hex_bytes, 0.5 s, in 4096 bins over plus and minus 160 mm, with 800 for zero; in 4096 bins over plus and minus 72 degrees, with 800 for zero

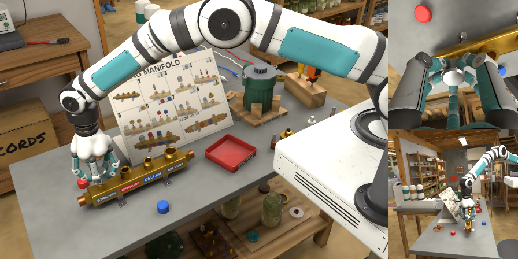R -291 665 719, 0 100 0, 75 0 -66, 34, tips 0 -23 146, 22 -8 146, 14 21 146, -16 22 146, -24 -8 145. Base. Camera 783, -2 59 81, 100 4 0

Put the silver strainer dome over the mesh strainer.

8098178047FE805E3FE0A80080080080E80980B800800800800800800800800800800800800
